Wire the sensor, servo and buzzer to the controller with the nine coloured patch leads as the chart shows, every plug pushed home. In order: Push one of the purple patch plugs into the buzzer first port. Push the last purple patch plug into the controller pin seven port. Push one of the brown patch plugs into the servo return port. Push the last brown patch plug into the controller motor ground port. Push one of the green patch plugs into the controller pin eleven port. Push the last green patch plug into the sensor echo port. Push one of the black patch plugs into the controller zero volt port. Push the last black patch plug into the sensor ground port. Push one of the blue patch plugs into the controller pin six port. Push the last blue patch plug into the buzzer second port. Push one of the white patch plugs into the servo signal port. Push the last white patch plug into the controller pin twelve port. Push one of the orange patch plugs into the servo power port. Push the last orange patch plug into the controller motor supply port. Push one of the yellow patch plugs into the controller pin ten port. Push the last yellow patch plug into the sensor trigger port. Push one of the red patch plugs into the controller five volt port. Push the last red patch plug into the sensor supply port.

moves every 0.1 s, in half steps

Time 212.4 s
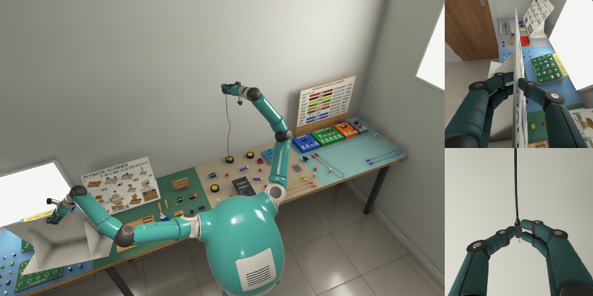C540 R492699617441519578420495441005t500488644i512510646m488511646e566751561 L272769459421560489486500599000t500505645i512489645m488493645e374760423

R589448497513498485500
R594464499509498489500
R593478502506498492500
R588488504e541500482
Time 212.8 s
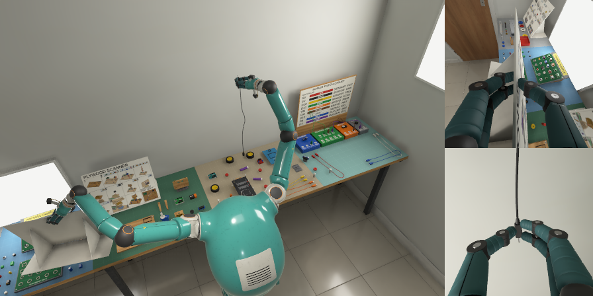C540 R514690617441519578421507439005t500488644i512510646m488511646e572748557 L272769459421560489486500599000t500505645i512489645m488493645e374760423

R582494504
R572498502
R561500502
R554500503
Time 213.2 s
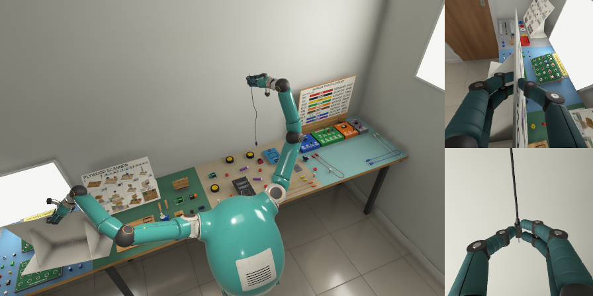C540 R529690617441519578421507439005t500488644i512510646m488511646e579749554 L272769459421560489486500599000t500505645i512489645m488493645e374760423

R551500503
R549500504
R544500504
R534500502t500529483i500475486m500475487
